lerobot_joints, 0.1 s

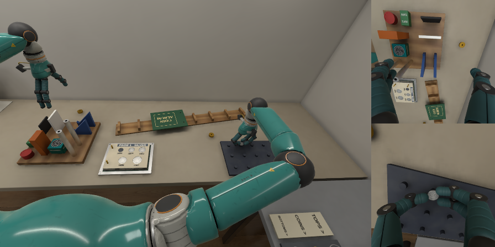R joints 82 104 -60 80 -77 83 -108, 482 -574 27, 1 -1 -100, 30 -95 1, 13, tips 0 -17 129, 12 13 131, -12 15 131. L joints 141 64 -92 63 -68 103 30, 608 261 219, 0 0 -100, 100 0 0, 126, tips 0 83 140, 12 -82 142, -12 -82 142. Torso joints 350. Base. Camera -32 -229 651, 72 -9 -68, -6 -100 6
{"right_j1.pos": 82.2, "right_j2.pos": 103.5, "right_j3.pos": -59.6, "right_j4.pos": 79.8, "right_j5.pos": -76.5, "right_j6.pos": 83.4, "right_j7.pos": -107.6, "right_grip.pos": 11, "right_thumb_x.pos": 0.0, "right_thumb_y.pos": -16.7, "right_thumb_z.pos": 129.2, "right_index_x.pos": 11.5, "right_index_y.pos": 12.7, "right_index_z.pos": 130.6, "right_middle_x.pos": -11.5, "right_middle_y.pos": 14.6, "right_middle_z.pos": 130.9, "left_j1.pos": 141.3, "left_j2.pos": 63.8, "left_j3.pos": -92.2, "left_j4.pos": 63.2, "left_j5.pos": -68.2, "left_j6.pos": 103.1, "left_j7.pos": 29.8, "left_grip.pos": 100, "left_thumb_x.pos": 0.0, "left_thumb_y.pos": 83.0, "left_thumb_z.pos": 140.3, "left_index_x.pos": 11.5, "left_index_y.pos": -82.3, "left_index_z.pos": 141.5, "left_middle_x.pos": -11.5, "left_middle_y.pos": -81.7, "left_middle_z.pos": 141.8, "t1.pos": 350.4, "forward.pos": 0.0, "left.pos": 0.0, "turn_left.pos": 0.0}

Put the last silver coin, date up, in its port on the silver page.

{"right_j1.pos": 83.2, "right_j2.pos": 104.5, "right_j3.pos": -58.3, "right_j4.pos": 84.3, "right_j5.pos": -76.7, "right_j6.pos": 84.8, "right_j7.pos": -103.5, "right_grip.pos": 0, "right_thumb_x.pos": 0.0, "right_thumb_y.pos": -13.7, "right_thumb_z.pos": 127.2, "right_index_x.pos": 11.5, "right_index_y.pos": 10.4, "right_index_z.pos": 129.6, "right_middle_x.pos": -11.5, "right_middle_y.pos": 10.9, "right_middle_z.pos": 129.2, "left_j1.pos": 141.3, "left_j2.pos": 63.8, "left_j3.pos": -92.2, "left_j4.pos": 63.1, "left_j5.pos": -68.2, "left_j6.pos": 103.1, "left_j7.pos": 29.8, "left_grip.pos": 100, "left_thumb_x.pos": 0.0, "left_thumb_y.pos": 83.0, "left_thumb_z.pos": 140.4, "left_index_x.pos": 11.5, "left_index_y.pos": -82.4, "left_index_z.pos": 141.6, "left_middle_x.pos": -11.5, "left_middle_y.pos": -81.3, "left_middle_z.pos": 142.1, "t1.pos": 350.4, "forward.pos": 0.1, "left.pos": -0.1, "turn_left.pos": 0.0}
